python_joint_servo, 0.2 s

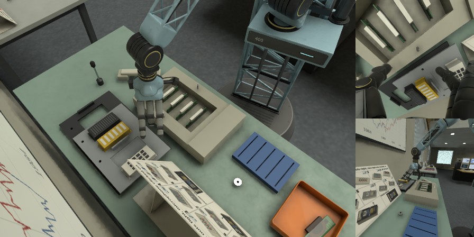R joints 21 34 -3 100 0 44 -58, 689 -286 123, 2 -5 -100, 82 57 -1, 114, tips 0 -73 176, 30 125 157, 0 65 178, -30 125 157. Torso joints 481. Base. Camera 1115 102 899, -46 -30 -84, -50 87 -3
arm.servo_j([0.370, 0.602, -0.057, 1.737, -0.002, 0.763, -1.020])
arm.gripper.move(0.114)
arm.move_thumb(0.000, -0.073, 0.176)
arm.move_index(0.030, 0.125, 0.157)
arm.move_middle(0.000, 0.065, 0.178)
arm.move_ring(-0.030, 0.125, 0.157)
torso.move(0.481)
base.move(0.000, 0.000, 0.000)

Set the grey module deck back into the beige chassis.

arm.servo_j([0.231, 0.715, -0.212, 1.548, 0.043, 0.830, -0.658])
arm.gripper.move(0.100)
arm.move_thumb(0.000, -0.065, 0.176)
arm.move_index(0.030, 0.124, 0.157)
arm.move_middle(0.000, 0.058, 0.178)
